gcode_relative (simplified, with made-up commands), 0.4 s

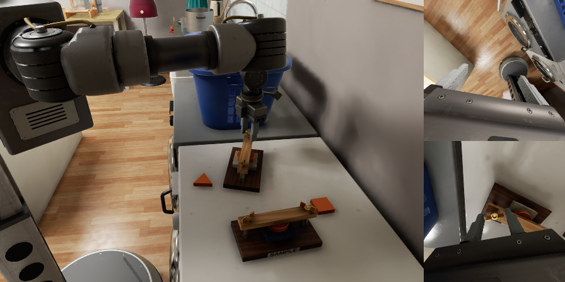R 579 -274 945, 0 0 -100, -27 -96 0, 46. L 445 480 1266, 0 0 -100, 0 -100 0, 110. Base. Camera -47 -789 1450, 56 62 -55, 74 -67 -1

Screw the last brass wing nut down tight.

T1 G91 G1 X1.2 Y-0.4 Z9.2 A0.1 B-0.2 C45.6 S45.8
